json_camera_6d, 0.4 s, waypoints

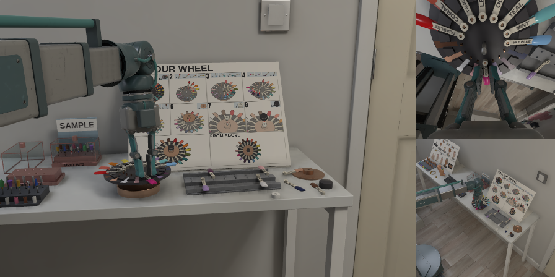R -132 64 792, 9 99 13, 86 -14 49, 13. Base. Camera 323, -1 -97 -25
{"arm": {"position": [-0.132, 0.064, 0.792], "rotation": [-0.503, -0.068, 0.862, 0.860, -0.139, 0.491], "gripper": 0.013}, "base": [0.000, 0.000, 0.000]}

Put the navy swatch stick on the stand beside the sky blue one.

{"arm": {"position": [-0.087, 0.036, 0.794], "rotation": [-0.504, -0.083, 0.860, 0.860, -0.138, 0.491], "gripper": 0.013}, "base": [0.000, 0.000, 0.000]}
